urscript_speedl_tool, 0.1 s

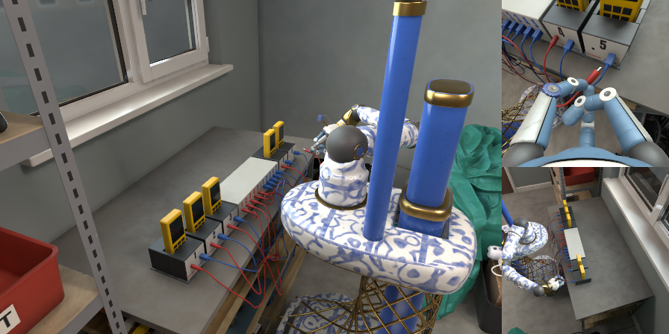R 246 663 1392, -77 63 -10, 32 51 80, 7, tips 0 -5 143, -18 -10 95, -3 9 145. Base. Camera 1501, -2 47 88, 100 4 0

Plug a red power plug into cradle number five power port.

speedl(in_tool([-0.021, -0.023, 0.073, 0.63, -0.18, -0.17]), a=5)
rq_move(238)
set_thumb([0.000, 0.000, 0.000])
set_index([0.000, 0.000, 0.000])
set_middle([0.000, 0.000, 0.000])
set_base([0.000, 0.000, 0.00])
